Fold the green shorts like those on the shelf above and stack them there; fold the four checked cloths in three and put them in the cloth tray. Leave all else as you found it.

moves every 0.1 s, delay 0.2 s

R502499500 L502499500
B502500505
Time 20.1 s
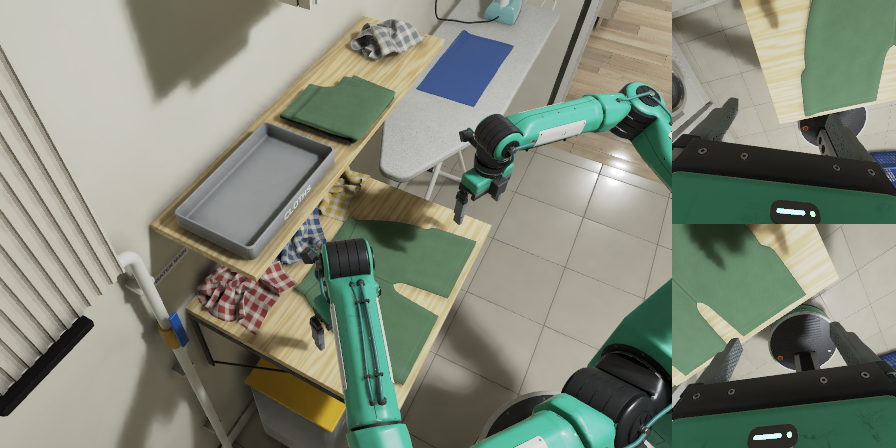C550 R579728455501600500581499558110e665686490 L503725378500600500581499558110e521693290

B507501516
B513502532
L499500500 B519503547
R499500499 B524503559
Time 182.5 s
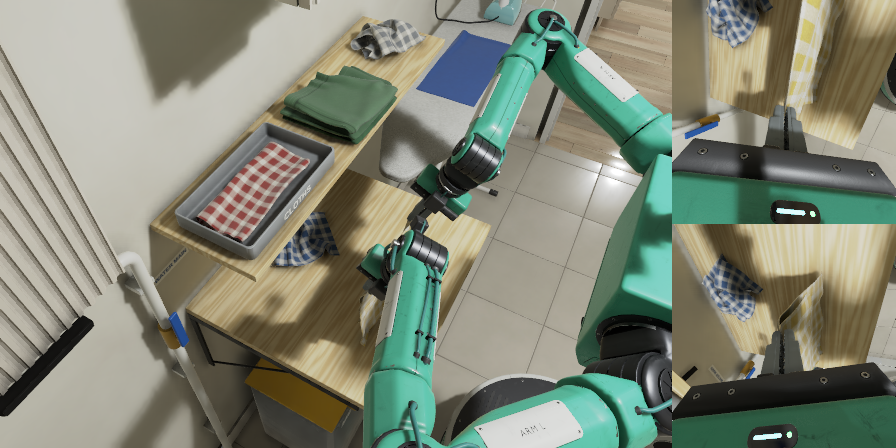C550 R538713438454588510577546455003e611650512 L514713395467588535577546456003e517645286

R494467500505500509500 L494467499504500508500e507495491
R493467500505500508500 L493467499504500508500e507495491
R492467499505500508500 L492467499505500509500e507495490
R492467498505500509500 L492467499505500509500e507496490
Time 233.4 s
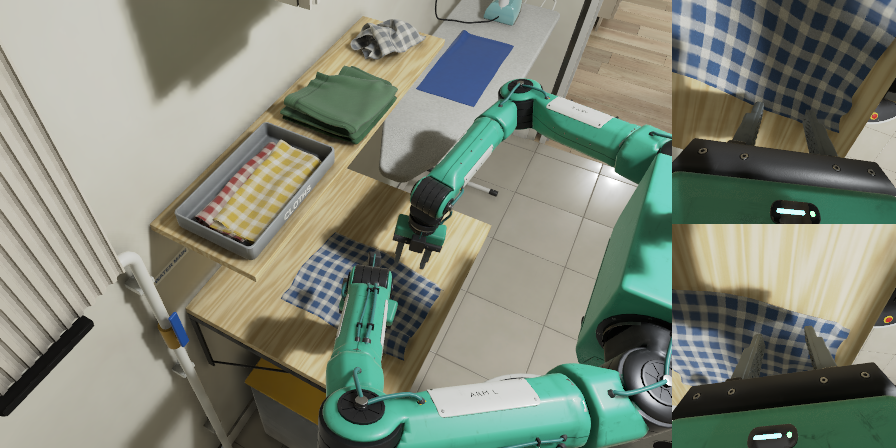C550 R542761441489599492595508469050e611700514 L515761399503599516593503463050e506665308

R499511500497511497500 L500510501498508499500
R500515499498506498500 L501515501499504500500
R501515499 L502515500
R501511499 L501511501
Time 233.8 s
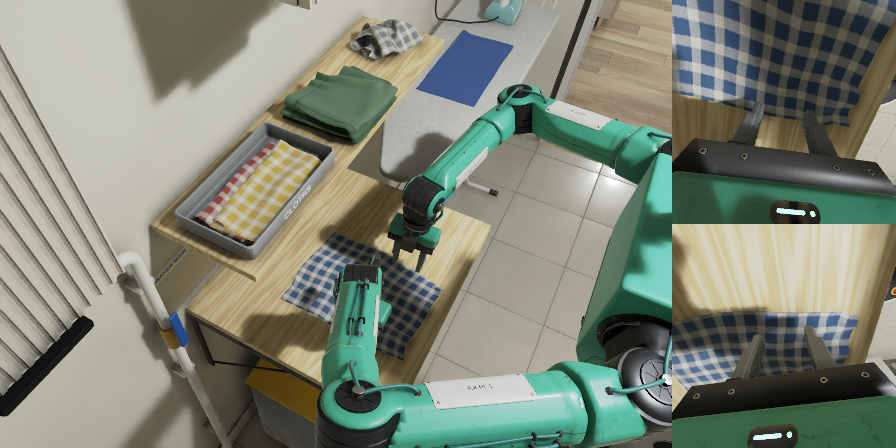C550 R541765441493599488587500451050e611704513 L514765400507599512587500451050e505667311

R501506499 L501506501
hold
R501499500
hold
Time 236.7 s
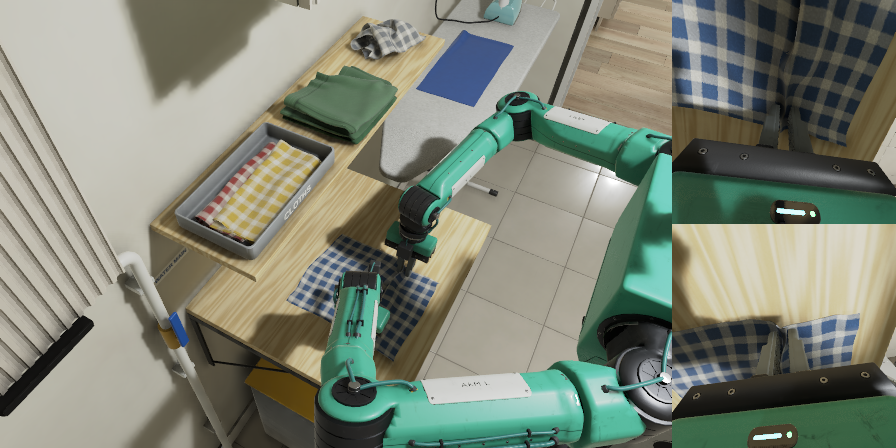C550 R540771441493599488586500450004e611706512 L514771400507599512587500450010e504670314

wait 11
L501503499
hold
L501502499
hold
hold
L501503500
hold
L501502499
hold
hold
hold
L501503500
hold
L501502499
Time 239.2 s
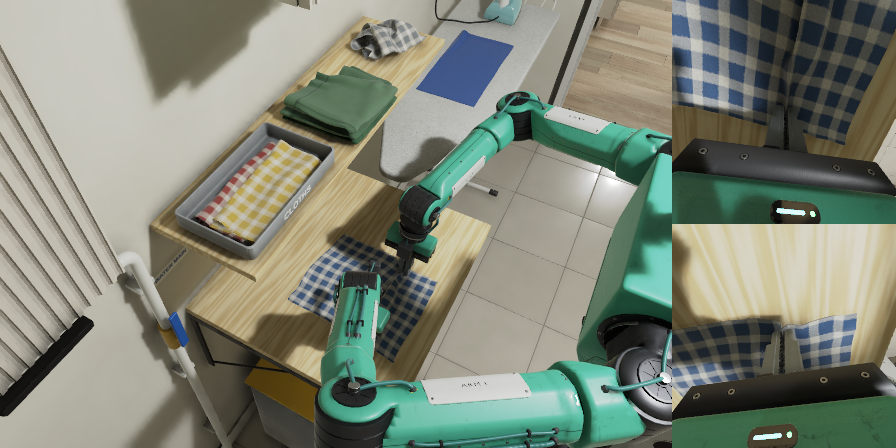C550 R540771441493599488586500450003e611706512 L514771400507599512587500450003e504670314

hold
hold
hold
L501503500
hold
L501502499
hold
hold
hold
L501503500
hold
L501502499
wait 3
L501503500
hold
hold
L501502499
hold
hold
R501499500 L501498499
R501493500 L501493499
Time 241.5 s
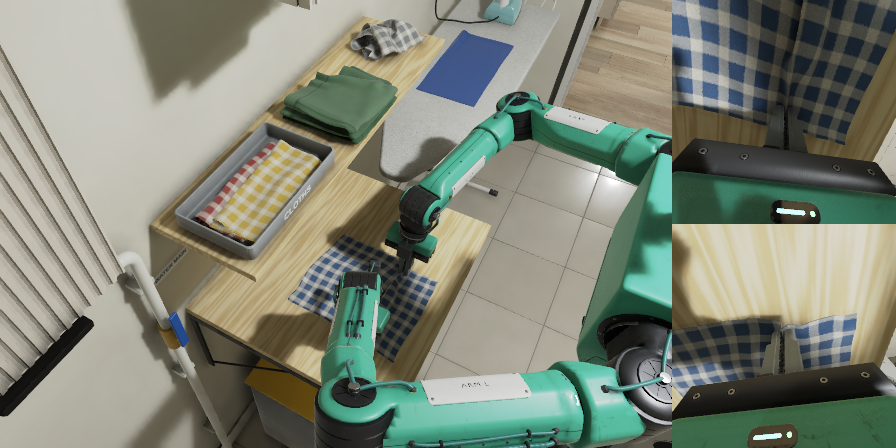C550 R540771441493599488586500450003e611706512 L514771400507599512586500450003e504670314

R500486501501500501500 L500485500501500501500
R499479502501500502500 L501478500502500502500
R498473502501500502500 L501472499502500502500
R497469503502500502500 L500469499501500503500
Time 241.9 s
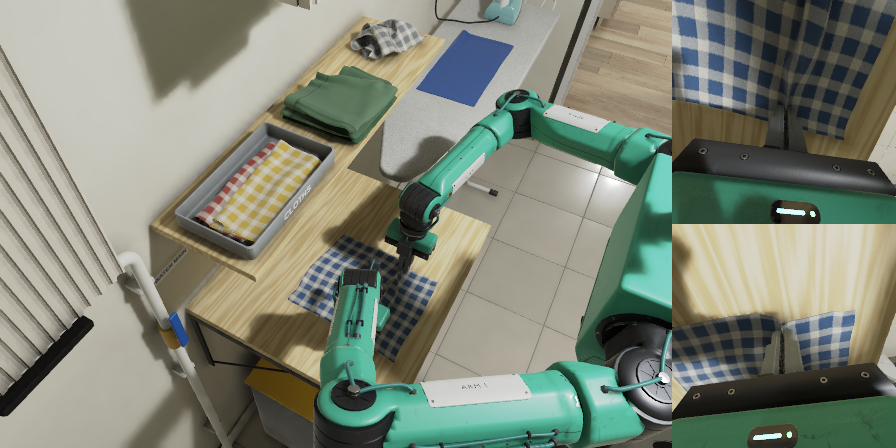C550 R539764442491599489586502450003e611704513 L514764400505599513587502450003e505668311

R497467503502499504500 L499467500502500504500e504483491
R496467503503500505500 L499467501503500505500e505482492
R496467503504500506500 L498467501504500506500e505484491
R496466503504500508500 L497466502504500508500e505484490
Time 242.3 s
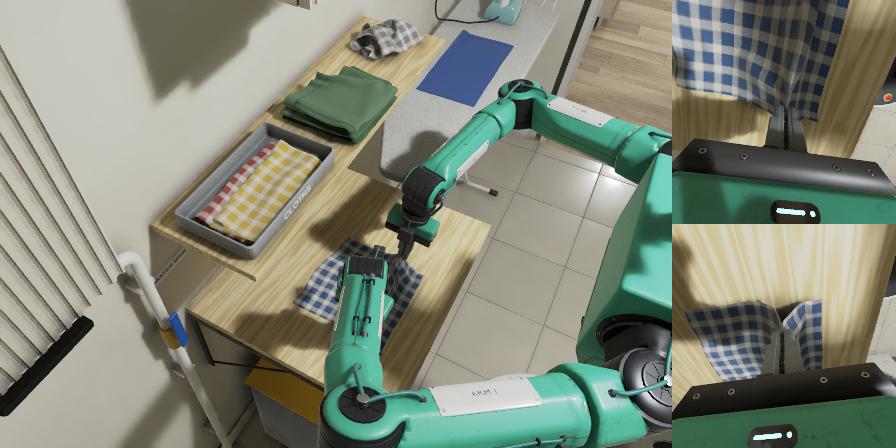C550 R537751443486599493586509450003e610697514 L513751400499599517586509450003e507661306

R496466503505500509500 L496467502504500508500e505486491
R496468503505500508500 L496467503505500508500e506486491
R495467502505500508500 L495466503505500509500
R495466503505500508500 L495466503505500509500
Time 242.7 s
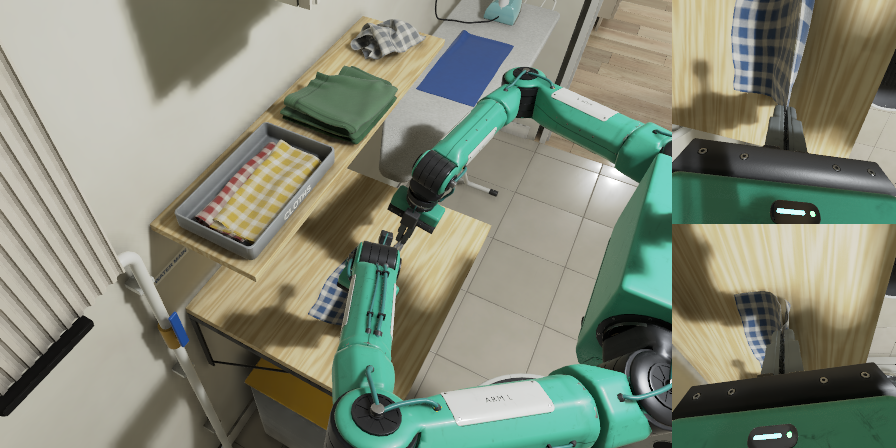C550 R535737444474597499584522451003e610689516 L511736401488596524584523451003e509654301

R496466503505500509500 L495467503505500509500
R497467502505500509500 L496467503505500508500
R498466501505500509500 L497466503504500509500e506487494
R499466501505500508500 L498466502504500509500e507485494
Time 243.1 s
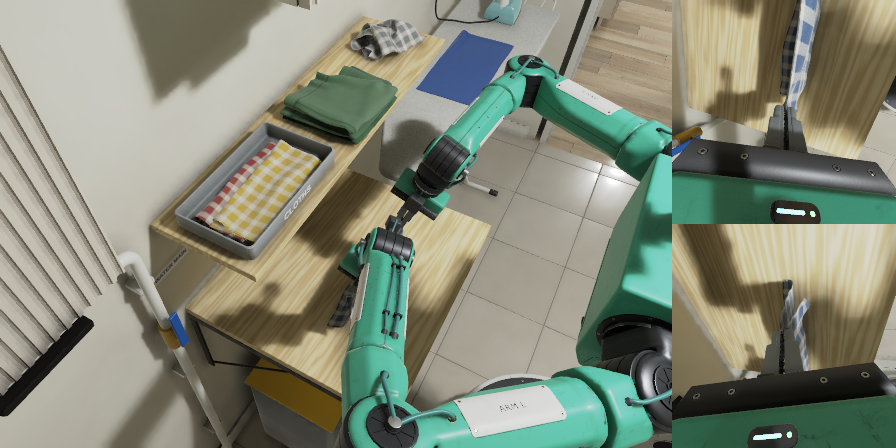C550 R533725445463593506581535453003e610682516 L508724403477593530581535453003e512649297

R499466500505500508500 L499466500505500509500e508487491
R499466499505500509500 L499466498505500509500
R499466497505500509500 L499465497505500509500
R498466496505500509500 L498465496505500508500
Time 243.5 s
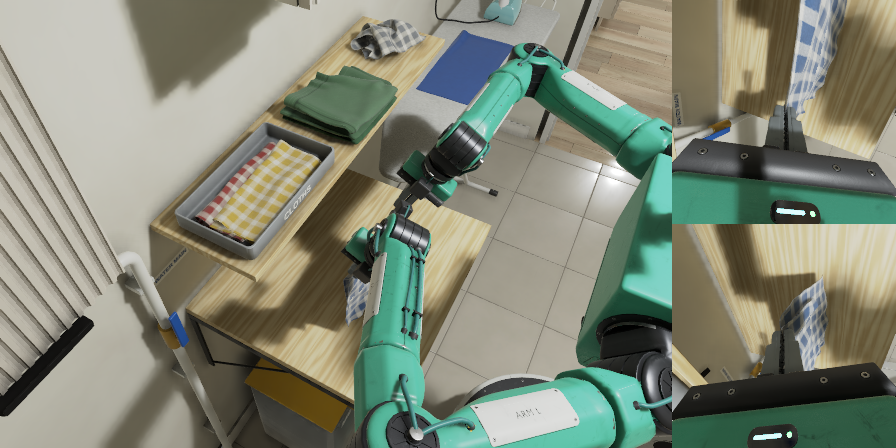C550 R532709445451586513575550457003e610674516 L507708402464586537575550456003e515643293

R497466495505500509500 L497466495505500508500
R497466495505500509500 L497467494505500509500e510492487
R497466494505500508500 L497466494505499509500
R497466493505500508500 L497466493505499509500
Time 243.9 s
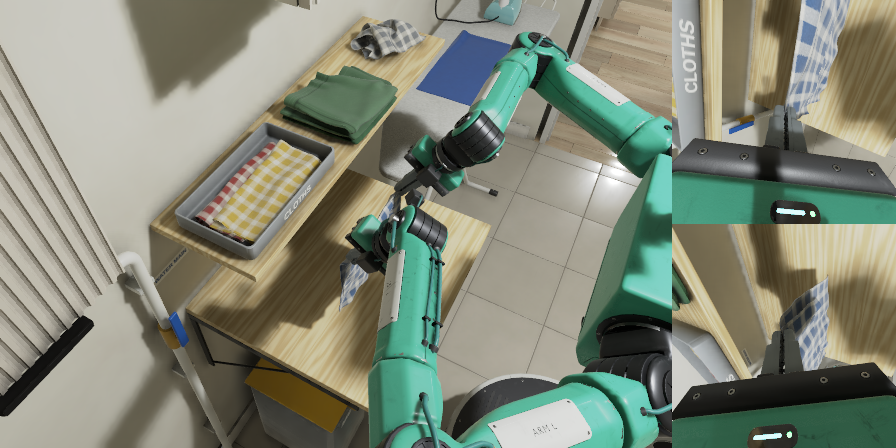C550 R530694443440578519568562461003e608666514 L505694400454578543568562461003e519640286

R497467493505500509500 L497466493505500509500
R496467493505500509500e497479493 L496467492505500509500
R496466493505500509500 L496466493505500509500
R496466493505500509500 L496466493505500509500
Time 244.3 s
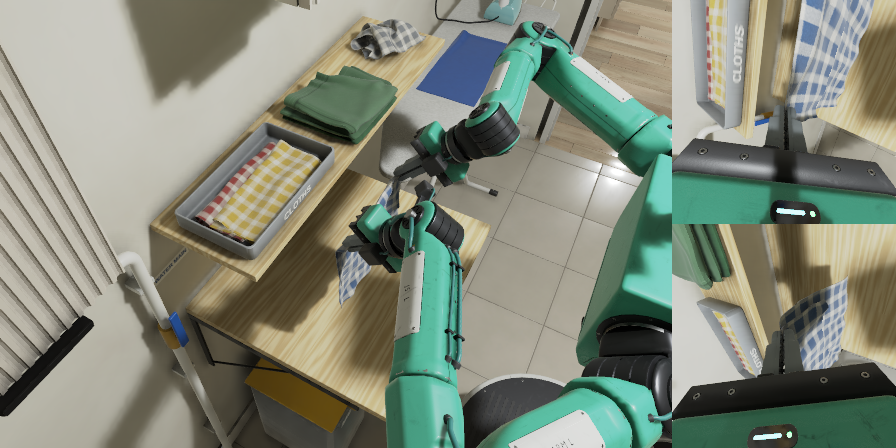C550 R528680440431568524560573466003e606658511 L503680397445568548560573466003e523639279

R495466493504500509500 L495466494504500508500e508498489
R494466494504500508500 L494467494504500507500e508497490
R492467495504500506500 L492467495504500507500e507498492
R490468496503500506500 L490468495503500506500
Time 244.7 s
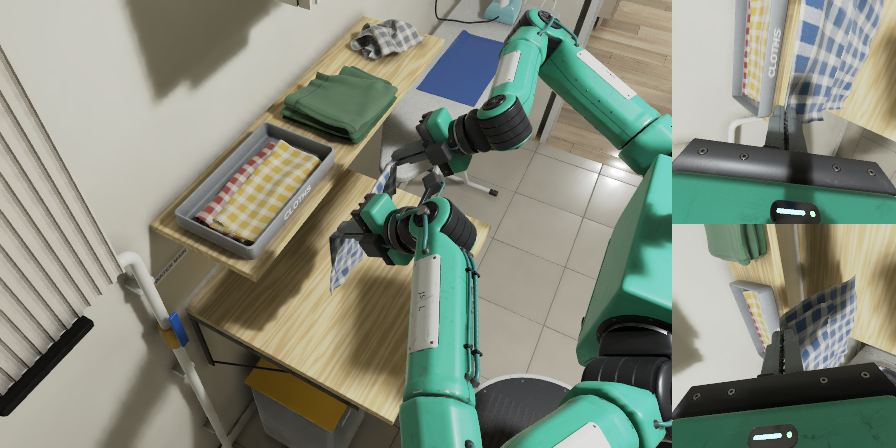C550 R526668438424559528552580470003e605650507 L501668395439559552552580470003e527639274

R488469496503500506500 L487469496503500506500
R486469498503500506500 L486469497503500506500
R484470499503500506500 L485469499503500506500
R483471501503500506500 L483471500503500506500
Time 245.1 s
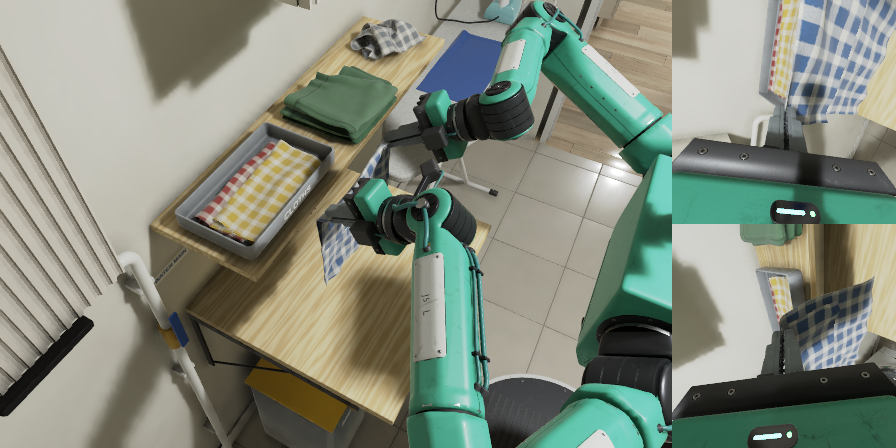C550 R520655436420552531545585474003e603643502 L495655393434551555545586474003e529639271

R481474504504500507500 L481473504504500507500e500496503
R479477507504500507500 L478477507504499507500
R477483511 L477483512
R475488515 L475488515501500501500
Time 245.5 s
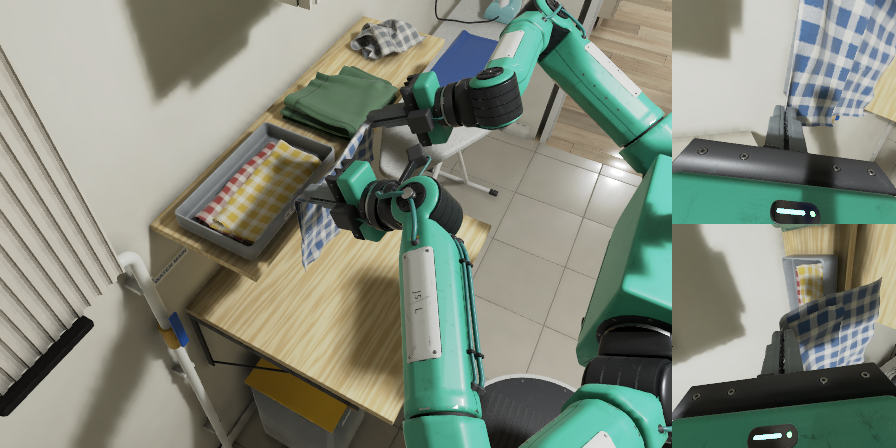C550 R510643438416542533537591479003e602640499 L485643395429541557536591479003e529637272

R474492517 L474492516
R474494517 L474494516500500500500e492493518
R475496516500499499500 L475496516499500499500
R476498516499500498500 L476497516499500498500
